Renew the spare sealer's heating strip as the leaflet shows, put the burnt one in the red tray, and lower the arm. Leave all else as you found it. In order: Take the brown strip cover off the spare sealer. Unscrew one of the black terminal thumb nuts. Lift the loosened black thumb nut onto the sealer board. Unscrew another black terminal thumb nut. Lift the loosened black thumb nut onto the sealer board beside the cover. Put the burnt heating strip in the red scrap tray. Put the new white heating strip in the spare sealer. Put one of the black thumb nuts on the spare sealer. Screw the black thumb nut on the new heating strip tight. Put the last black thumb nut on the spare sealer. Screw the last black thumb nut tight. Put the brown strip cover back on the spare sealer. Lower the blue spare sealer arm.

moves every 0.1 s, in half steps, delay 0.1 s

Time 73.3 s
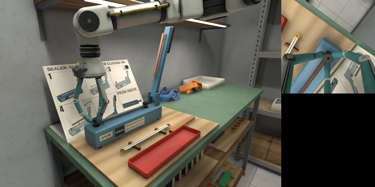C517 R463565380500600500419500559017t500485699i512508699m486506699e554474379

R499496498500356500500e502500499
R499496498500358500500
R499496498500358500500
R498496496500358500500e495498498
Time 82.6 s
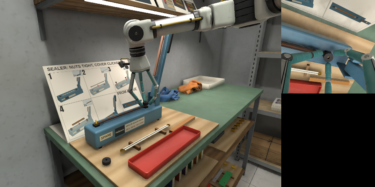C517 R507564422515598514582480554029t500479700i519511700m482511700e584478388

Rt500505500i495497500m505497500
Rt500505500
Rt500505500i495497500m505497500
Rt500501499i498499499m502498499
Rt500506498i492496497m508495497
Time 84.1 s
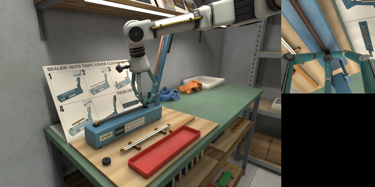C517 R507565422515598515512484598018t500485699i512508699m485507700e584476389

R501498497478358479500e494492501
R502496499478356479500
R502496499478356479500i489492496m519493493
R502496499480356478500e494490501
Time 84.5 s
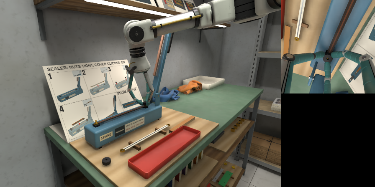C517 R506565422514598514434498576018t500485699i512507698m485507700e584474389

R502496499480356478500
R499498498479356476500
R499498498479358476500
R499500498479358476500e493496499
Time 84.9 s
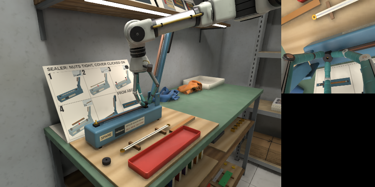C517 R507565422514598515401514501018t500484699i513507698m486507699e584473389

R499500498478358479500
R499498498478356479500e496492500
R499498498480356478500m516494494
R499496498480356478500e491490499
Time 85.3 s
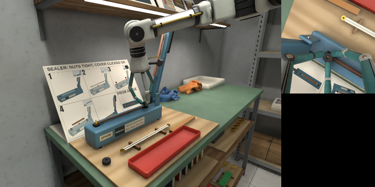C517 R507565422514598514435520426018t500484700i514506698m487507698e583472389

R499496498480356478500t500513495i485494496m514493495
R501496497480356478500
R501498497480356478500i483494495m513491496e496496500
R500498496480356478500
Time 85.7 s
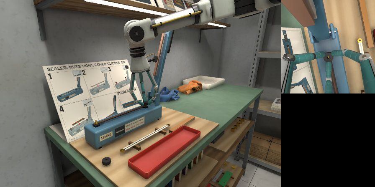C517 R507565422514598514515512402018t500485699i515507699m488508698e583470389

R500500496480356478500
R498500496480358478500e491496499
R500500496481364480500
R501500497485404485500
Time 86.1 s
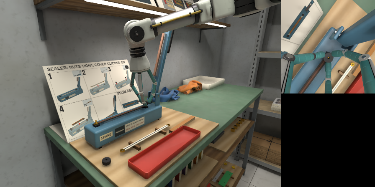C517 R507565422514598514583496445018t500486699i514508700m487508698e582469389

R501500497492448492500
hold
hold
Rt500510497i484491493m515491495
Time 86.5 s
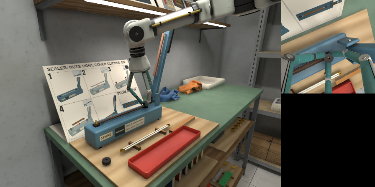C517 R507565422515598514598488485018t500486698i514508700m487508699e582469389

hold
Rt500505499i492496497m508495498
R500500496502506499500t500501500i500500501m500500501
R500496496506532504500t500499500i501501500m499500500
R501492497511574511500t500499500i501501500m499501500e500502500
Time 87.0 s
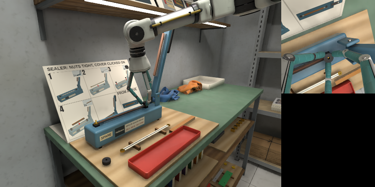C517 R507565422515598515598488485019t500485699i515509700m486508699e582469389

R501490497516610517500t500498499i501501499m498501499e504500500
R501490497519630520500t500497500i502501500m498501500e498500501
R500494496521636519500i502501500m498501500
R500496496521636519500t500499500m499500500
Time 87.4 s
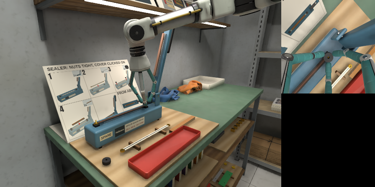C517 R507564422515598514571500429025t500482698i517509700m484510699e582469389

R501498497521636519500t500499500i502502499m499500500
R501498497522636521500t500498500i501501499m499500500e498506501
R499496498522638521500t500498501
R500496496522638521500t500498501
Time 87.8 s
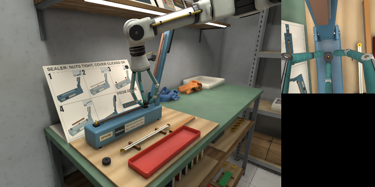C517 R507564422515598514508513401028t500481698i519511699m483510699e583470389

R500498496521638519500
R501498497521638519500e496510500
R499496498521636519500m499500500
R499496498522636521500
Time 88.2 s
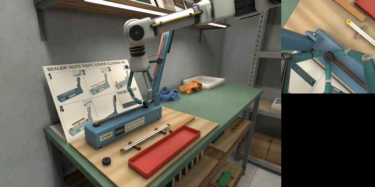C517 R507564422515598515433521428029t500479699i519511699m482511699e583471389

R500498496522636521500e504508500
R501498497522638521500
R500498496520638522500
R501496497520638522500e498506501
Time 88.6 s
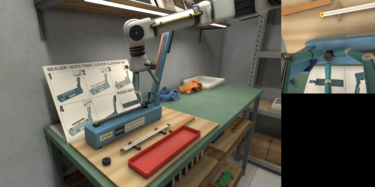C517 R507564422515598515401515501030t500479699i519511699m481511699e583472389

R501498497519636520500
R501496497521636519500
R500498496521636519500
R500496496522638521500e504510500
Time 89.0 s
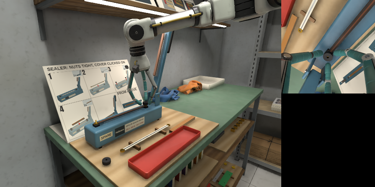C517 R507564422515598514431500573030t500479699i519511699m482511699e583473389

R504500498522638521500m498500501
R501504497522638521500
R499506498518614516500
R500504496511570511500m499498500
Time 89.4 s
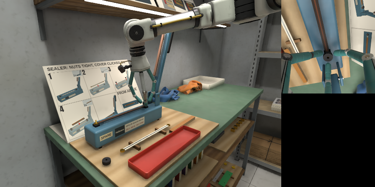C517 R507564422515598515505484599030t500479699i519511699m483513700e584475389

Rm496498500
hold
hold
R499498498500502500500
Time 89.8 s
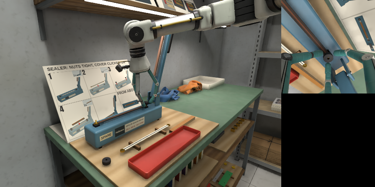C517 R507565422515598515535481592030t500479699i519511699m481510699e584477389

hold
hold
R498496496500498500500t500503500i498499500m502499500
R498496496500494500500t500505500i496498500m504498500e496494500
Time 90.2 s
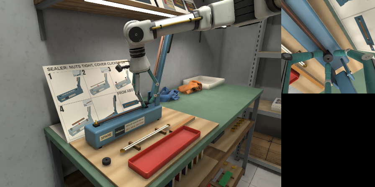C517 R507565422515598514536481591030t500479699i518511699m481510699e584477389

R500496496500492500500
R501496497499486498500t500505500i496498500m504498500
R501500497492450492500t500506500i496497500m500501500
R499500498486410487500t500506500i500499500m500501500
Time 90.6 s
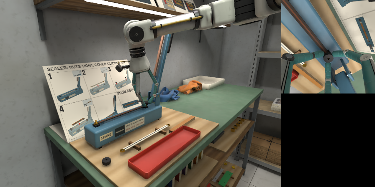C517 R507565422515598515532481593023t500483700i515509699m484509700e584476389

R499500498481382482500t500503499i497497499m504498499e496494500
R502498499481370480500t500507497i492494497m510495497
R502496499481364480500t500510495i487492495m517491494
R502496499481362480500t500513495i486493494m518491493e498490501
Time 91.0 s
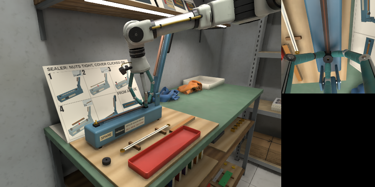C517 R506565422515598514464492593019t500485700i513507699m484508700e583475389

R502494499478362479500m517492494
R502494499478362479500t500512496i487493495
R500494500480362478500i489488495m517494494e497492499
R499494498481362480500i492486496
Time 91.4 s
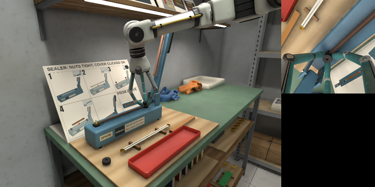C517 R507565422515598514408508538018t500485699i510510698m486507699e583473389

R501496497481364480500m514494496
R501496497480364478500e491490499
R501498497480362478500t500514495i492487496m511494497
R501498497480362478500
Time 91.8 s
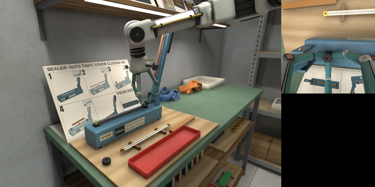C517 R506565422514598515407518469017t500483700i511509698m488507698e584472389

R501496497480362478500i491486495m510493497
R501496497480362478500e491492499
R501494497480362478500i489486494m508492497
R502494499480362478500
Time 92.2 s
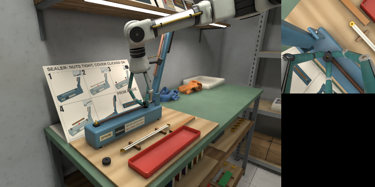C517 R506565422514598514461519410017t500484700i513507699m490508698e583471389

R502494499480364478500t500514495m506491498
R500496500481364480500e491492499
R500496500481362480500
R500498500481362480500
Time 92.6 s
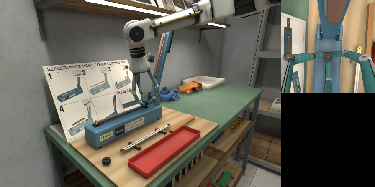C517 R507565422515598514539507408017t500484699i514507699m489508698e583470389

R499498498481362480500
R497498499482370479500i488486493m505491498e495496498
R497498499487406486500
hold
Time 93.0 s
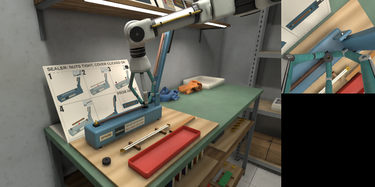C517 R507565422515598514595490472017t500485699i514508699m489509698e582468389

hold
hold
hold
hold
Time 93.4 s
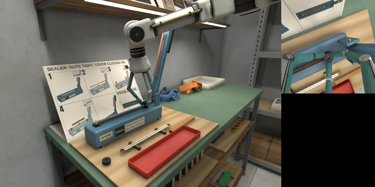C517 R507565422515598514598487486018t500485699i513508699m488509698e582468389

R499498498503504501500t500506498i494492497m503495499
R499496498503516503500t500499500i501500500m500500501
R499492498509552507500m499500500
R498490496514592513500t500499500i501501500m499500500
R498490496519620518500t500498500i502501500m498500499e498504501
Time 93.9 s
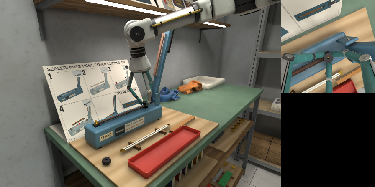C517 R507565422515598514596489476021t500483699i515509700m487511699e582468389

R498492496521632519500t500497500i502502500e496502500
R500494496521636519500m498500500e496502500
R500496496521638519500t500499500i501502500
R500496496522638521500t500499500i502501499
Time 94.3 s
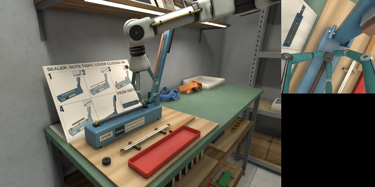C517 R507564422515598515547506412026t500480699i517510700m485511699e582469389

R501496497522638521500i502500500m498500501e498506501
R500498496522636521500
R498498496521636519500t500499500m498500500
R498498496519636520500m499500500
